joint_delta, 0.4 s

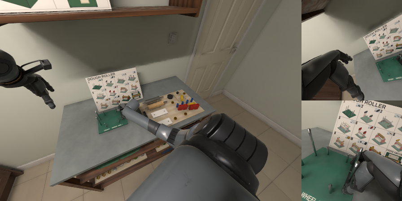R joints 15 16 -16 79 12 -46 44, 656 -209 39, 13 36 -92, 95 -30 2, 73, tips 16 2 124, 28 91 125, 6 93 124, -14 43 57. L joints 92 57 -67 92 -107 79 -124, 604 58 430, 0 0 -100, -100 0 0, 96, tips 17 13 122, 29 -106 123, 6 -107 125, -18 -107 121. Torso joints 756. Base. Head -41 45. Camera 111 -53 713, 53 -46 -71, -66 -75 0

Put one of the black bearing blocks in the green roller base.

R498499500494497507499485t500525500i500488500m500486499r500500500 L502497499499499501502500 B500500500 E501500
